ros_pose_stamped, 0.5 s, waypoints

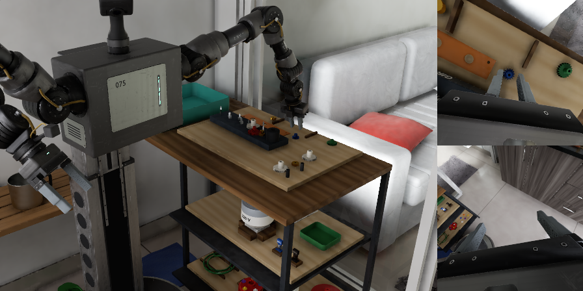R 408 -392 367, 62 34 -71, 60 -78 15, 110. L 151 815 79, -4 32 -95, 99 12 0, 30. Base. Camera 1281 -852 943, -62 65 -44, 72 69 0
right_pose: {position: {x: 0.4084, y: -0.3918, z: 0.3670}, orientation: {x: -0.866, y: -0.324, z: -0.377, w: 0.057}}
right_gripper: {position: 0.1100}
left_pose: {position: {x: 0.1509, y: 0.8155, z: 0.0788}, orientation: {x: -0.654, y: -0.738, z: -0.109, w: 0.123}}
left_gripper: {position: 0.0300}
base: {forward: 0.0000, left: 0.0000, turn_left: 0.000}

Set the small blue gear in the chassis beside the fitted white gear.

right_pose: {position: {x: 0.4077, y: -0.3926, z: 0.3668}, orientation: {x: -0.866, y: -0.323, z: -0.378, w: 0.057}}
left_pose: {position: {x: 0.1523, y: 0.8150, z: 0.0415}, orientation: {x: -0.675, y: -0.719, z: -0.115, w: 0.121}}
